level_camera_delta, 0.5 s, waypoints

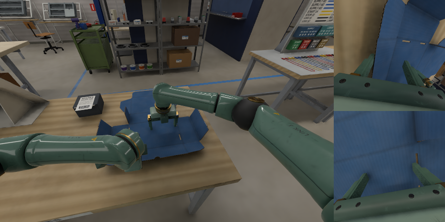R -18 481 420, -2 100 9, 98 0 18, 110. L -115 449 254, -8 89 45, -15 -46 87, 70. Base. Head -11 42. Camera 1346, 0 67 74, 100 0 0

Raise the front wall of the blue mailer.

R500507499499500500501 L490469544486501493487 B500500500 E500500
